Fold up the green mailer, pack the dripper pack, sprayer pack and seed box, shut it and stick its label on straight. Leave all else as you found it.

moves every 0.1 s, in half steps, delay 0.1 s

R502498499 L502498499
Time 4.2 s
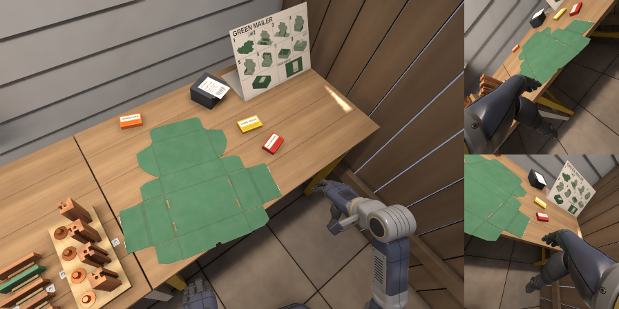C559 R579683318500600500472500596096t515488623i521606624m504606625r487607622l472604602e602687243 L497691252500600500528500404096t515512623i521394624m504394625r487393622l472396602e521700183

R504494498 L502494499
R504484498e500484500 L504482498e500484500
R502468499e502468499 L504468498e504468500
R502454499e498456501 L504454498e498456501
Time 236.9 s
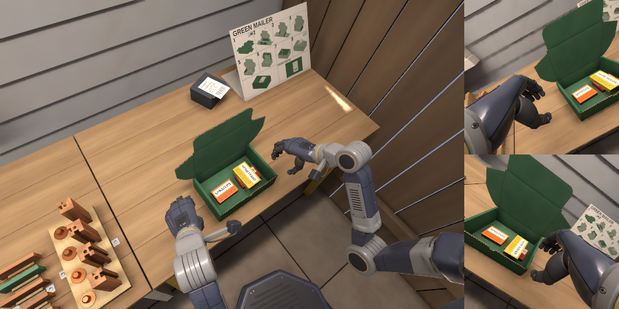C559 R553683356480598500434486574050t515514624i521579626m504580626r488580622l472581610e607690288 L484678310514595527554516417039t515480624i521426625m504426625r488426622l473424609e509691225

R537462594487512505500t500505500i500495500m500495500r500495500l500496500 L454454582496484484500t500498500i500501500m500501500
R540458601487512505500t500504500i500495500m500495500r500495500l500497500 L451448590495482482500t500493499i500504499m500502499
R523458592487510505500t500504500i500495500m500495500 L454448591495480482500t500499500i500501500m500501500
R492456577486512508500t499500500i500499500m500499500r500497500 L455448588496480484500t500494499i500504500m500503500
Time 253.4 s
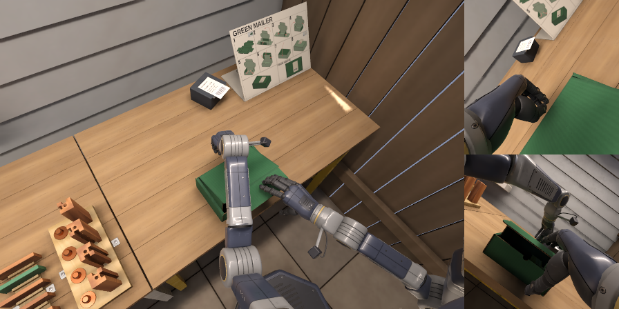C559 R546692325451578540444437555096t515487622i521603625m504604626r488604621l472601604e653690257 L508703373501600496520496402000t513459622i523448626m504449626r487449622l472447610e515675275

R530498459459510470500 L502522495t503472485i498517491m501509495
R528502455455506468500
R529504452453506469500 Lt503485492i500510496m501506497
R531504453453506469500 Lt504493496i505505498m501504498
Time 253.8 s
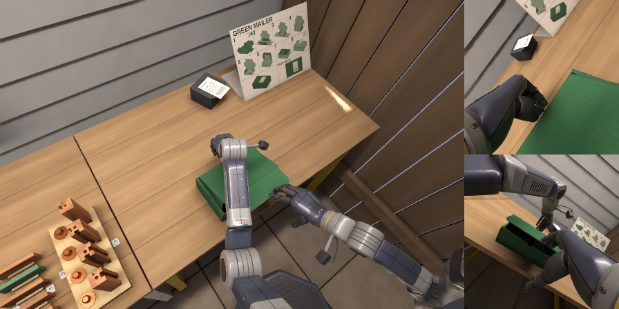C559 R553692315471594516440469574096t516490624i521603625m504605625r488604621l472601604e644693263 L508707373501600496520496402000t510454620i517451624m503449625r487449622l472447610e516677274

R524502464466504475500m500499500 Lt502502500i504500501m500502500
R512500480482502485500 L502500499t500507502i500496502m501500500
R503500489492500493500
hold
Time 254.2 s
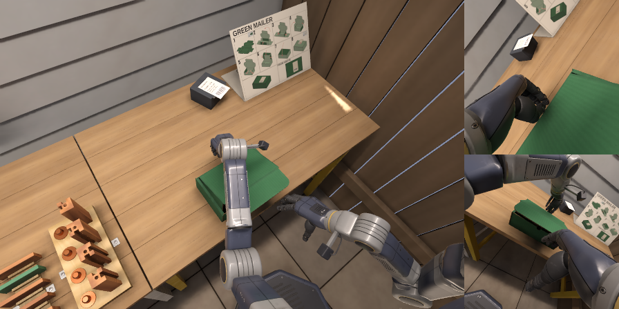C559 R558692309485599496441494580096t515490624i521603625m504604625r488604621l472601604e636695268 L508707373501600496520496402000t513457620i523449626m503449626r487449622l472447610e516677274

Lt499501500i499501499m500501499
R502498499 Lt501487495i498510496m500505498
Lt503474486i497516492m500509495
L501498497
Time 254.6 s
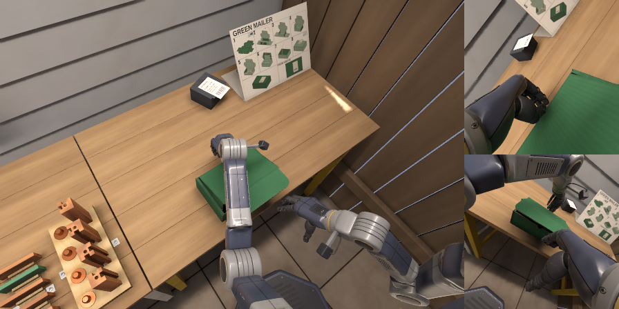C559 R558692308486599495440495580096t515490624i521603625m504604625r488604621l472601604e635695268 L508707373501600497520496402000t512456620i522452625m503450625r487449622l472447610e516677274

R499500498 Lt502485493i499509496m501506497
Lt502494497i502504499m502504499
R498500496 Lt501503501i502499501m502502500
Lt499507502i500496502m502501500
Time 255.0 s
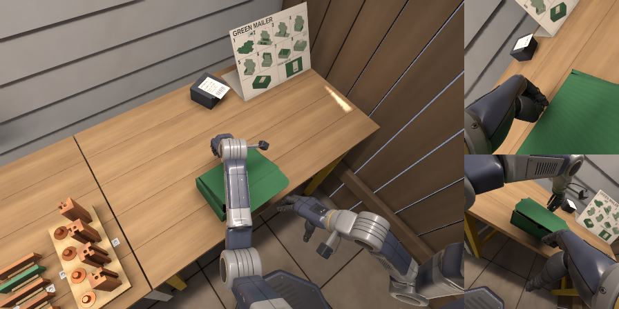C559 R558693308486599495440495580096t515490624i521603625m504604625r488604621l472601604e635695268 L508707373501600497520497402000t512454619i523453624m502449626r487449622l472447610e516677274

Li500497501
hold
R497500504499500498500
R485500522491500491500
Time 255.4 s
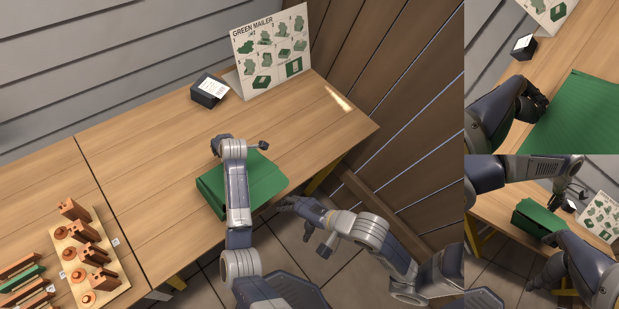C559 R557693308486599495440495580096t515490624i521603625m504604625r488604621l472601604e634695268 L508707373501600497520497402000t511458621i522451625m504450626r487449622l472447610e516677274

R475500534484500488500 Li500499500m500501499
R476502531489500492500
R484504520
R491508512500500500500 Lt500500501i500499500
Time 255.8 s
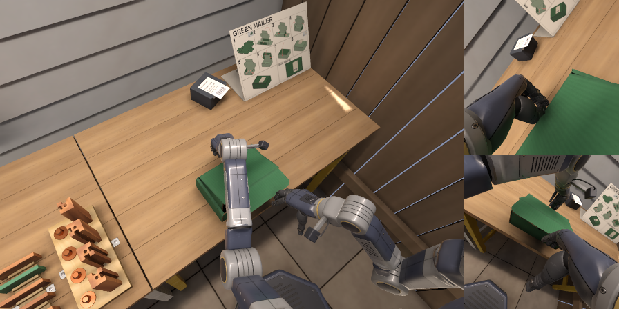C559 R553693314492599487440506580096t515490624i521603625m504600626r488604621l472601604e624695275 L507707373501600497520497402000t510458620i522453624m504449626r487449622l472447610e516676274

R491514509m501505499 Lt502487494i499506497m501506497
R492518511m501507498 Lt504475486i498513493m501510494
R492520511m501509498 Lt506472484i498516492m501513494r500504500l500504500
R491520512m500510498 Li498516491m502514493
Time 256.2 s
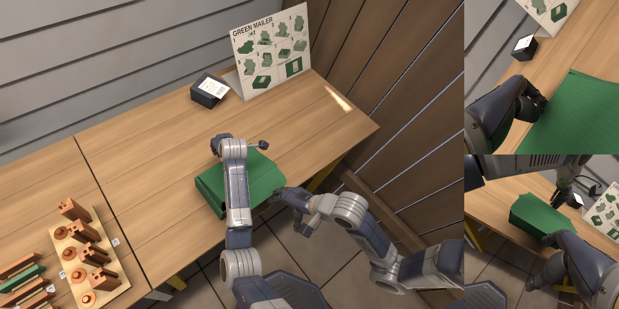C559 R551696317492599487440505580096t515490624i521603625m504598626r488604621l472601604e624695275 L507706373500600497521497402000t510453619i520454624m502448626r487449622l472447610e516676274

R489516513m500511498 Lt507475486m504514493
R485508519504500503500m500513498 Lt508476487
R481504524505500504500m500513498
R479504525505500504500m500511497
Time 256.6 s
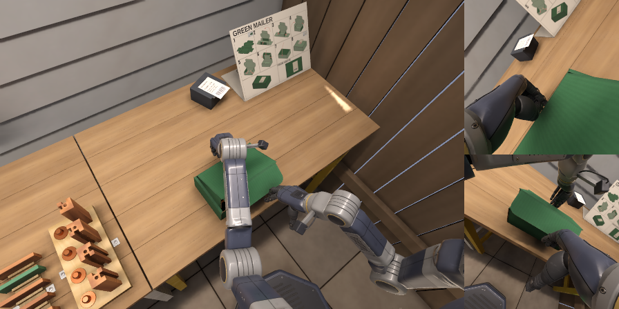C559 R549699320491599489440504580096t515490624i521603625m504603626r488604621l472601604e624695276 L507707373500600497521497402000t511449618i520454624m501446627r487453622l472450610e516676274

R479502525506498503500
R480502527507498505500 Lt507477486
R480502527506500506500m501504499 Lt506481489i499514493m503515492
R480502527505500504500m500502500 Lt505488494i500509496m503512494
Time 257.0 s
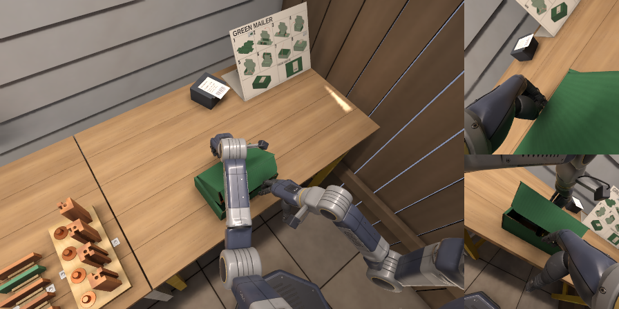C559 R544700326488599493440499580096t515490624i521603625m504608624r488604621l472601604e622694277 L507707373501600497521497402000t511448619i520454624m501446627r487453622l472451610e516677274

R480502527505500504500m500501500 Lt504496498i501505498m504509495
R481504524507500505500m500501500 Lt502505502i500501500m504506497
R485506519508500507500m500500499 Lt499510503i498497501m502502499
R488506516508500507500m500499500
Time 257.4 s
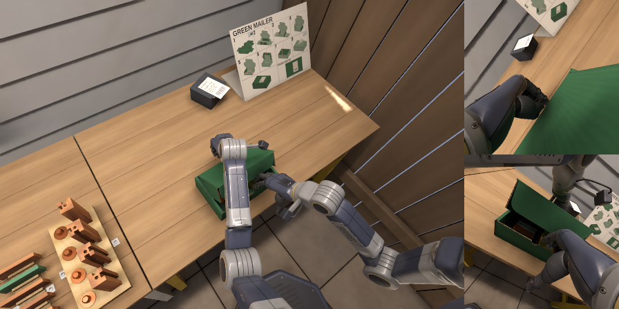C559 R540701332485599497440493580096t515490624i521603625m504607625r488604621l472601604e621694278 L507707373501600497521497402000t514448619i524452625m504451626r487453622l472451610e516677274

R488508516508500507500 Lt498509502m500502499
R488508516511500508500 Li500499500
R493504508507500505500m500502500 Lt497508502i501498500
R514496483497500499500 Lt497508502
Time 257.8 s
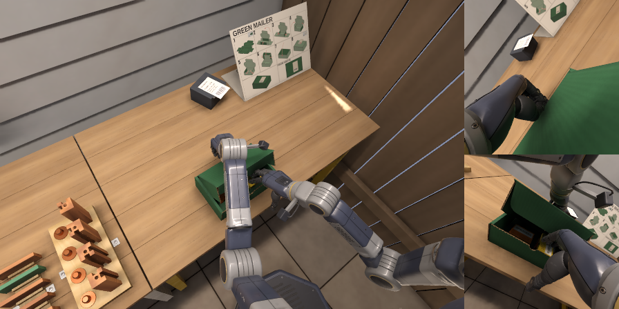C559 R537703336480598504441484579096t515490624i521603625m504604625r488604621l472601604e622694277 L508707373501600497520497402000t514451618i523453625m504452625r487453622l472451610e516677274

R531490460492500493500 Lt497508502i502497501
R537488450488500491500 Li502496501
R539486447t500508501i500495500m500495500r500493500l500495503 Lt496508502
R544486439505500504500t500513501i500489500m500488500r500487500l500492504
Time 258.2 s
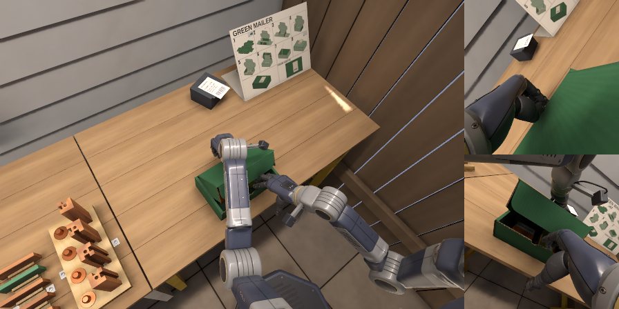C559 R543701328483599499440491580096t515490624i521603625m504605625r488604621l472601604e626695274 L508707373501600497520497402000t514451617i524453625m504452625r487453622l472451610e516677274

R549486435518500513500i500489500m500488500l500495502 Lt496508502i502495502
R544486442519500515500t499503500i500496500m500495500l500497501
R533488457516498512500t499500500i500499500
R516494480t500510500i500494500m500497500
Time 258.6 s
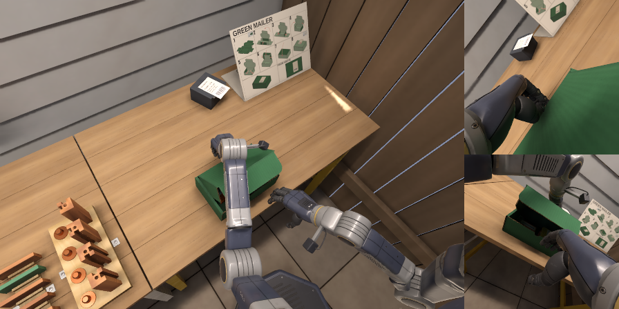C559 R552698316475596510442477578076t515501625i521592626m504593625r488592621l473591609e645693262 L508707373501600497520496402000t514452617i525452625m504453625r487453622l472451610e516677274

R503498494501500502500t500501500i499500500m500499500 Lt496506502i500498500m500498500r500496500l500499500
Rt501514500i500493500m500495500 Lt499493498i498506497m500501498l500497500
Rt500496500i500502500m500499500 Lt501480492i496513495m501505497
Rt500496499 Lt503475488i496516492m501507496
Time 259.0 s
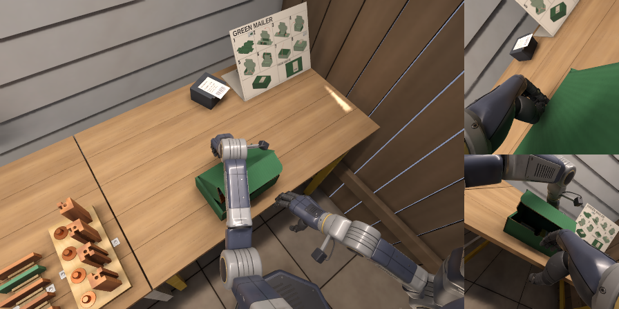C559 R553697315473596512442474577064t515510625i521587626m504590625r488592621l473590609e646692261 L508707373501600496520496402000t515452617i525452625m504453624r487449622l473449610e516677274

Lt503477488i495514493m501509495r500504500l500502500
L500498496t503479488i496514493m501509495r500500499l500501500
R501500497t500499500 L498498496i501517491r500499500l500499500
Lt506485491i503514493m503509495
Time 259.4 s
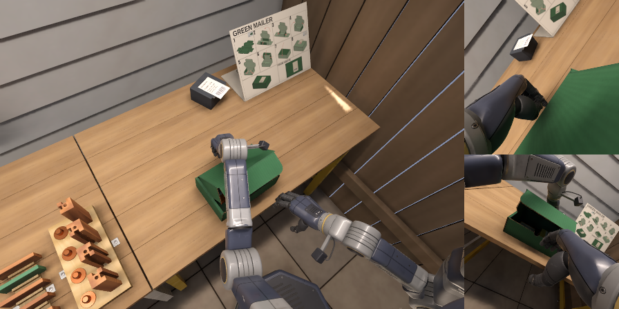C559 R553697314473596512442474577072t515503624i521591626m504591625r488592621l473590609e646692261 L508707373501600497520497402000t512446617i518452624m503449626r487451621l473449610e516677274

Lt503492495i503510496m501507496
Lt502499499i504505499m500505498
R502498499t500502500i500499500m500498500r500498500l499500500 Lt500508502i503499501m501502499
R493470513514498504500t500510500i500491500m500490500r500489500l499496500 Lt498512504i498495502m501500500r500502500l500503500
